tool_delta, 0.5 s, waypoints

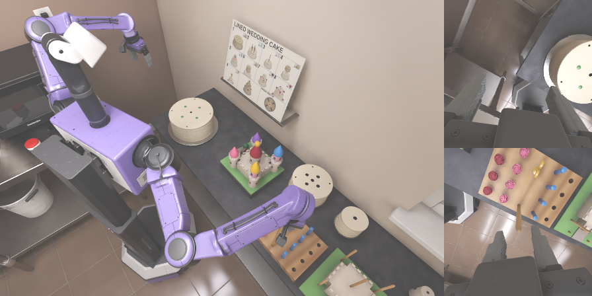R 190 805 296, 2 100 9, 97 0 -26, 40. L -428 719 1141, 7 99 12, 85 0 -53, 94. Base. Camera 1073, -1 79 61, 100 2 0

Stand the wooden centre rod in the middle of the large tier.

R494500561499499500500 L500500500 B500500500
